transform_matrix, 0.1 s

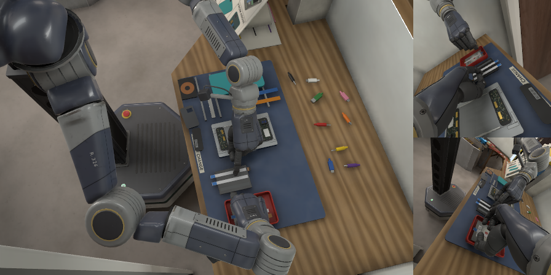R 392 -447 49, -9 -1 -100, -13 99 0, 10, tips 18 29 106, 18 65 107, 7 43 74, -10 40 66, -21 39 60. L 402 -262 20, -14 -10 -98, -17 98 -8, 0, tips 33 -78 95, 29 -110 121, 5 -40 64, -10 -37 59, -22 -37 54. Base. Camera 342 -577 920, -2 37 -93, 100 -5 -4
right matrix: -0.987 -0.134 -0.086 0.392 -0.134 0.991 -0.014 -0.447 0.087 -0.002 -0.996 0.049; gripper: 0.010; thumb: 0.018 0.029 0.106; index: 0.018 0.065 0.107; middle: 0.007 0.043 0.074; ring: -0.010 0.040 0.066; little: -0.021 0.039 0.060
left matrix: -0.975 -0.169 -0.144 0.402 -0.155 0.983 -0.101 -0.262 0.158 -0.076 -0.984 0.020; gripper: 0.000; thumb: 0.033 -0.078 0.095; index: 0.029 -0.110 0.121; middle: 0.005 -0.040 0.064; ring: -0.010 -0.037 0.059; little: -0.022 -0.037 0.054
base: 0.000 0.000 0.000

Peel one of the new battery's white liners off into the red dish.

right matrix: -0.987 -0.135 -0.087 0.392 -0.134 0.991 -0.013 -0.447 0.088 -0.002 -0.996 0.048; index: 0.017 0.065 0.107
left matrix: -0.975 -0.167 -0.144 0.401 -0.158 0.985 -0.073 -0.259 0.154 -0.048 -0.987 0.013; index: 0.026 -0.104 0.124; middle: 0.005 -0.041 0.064; ring: -0.010 -0.038 0.059; little: -0.022 -0.037 0.055
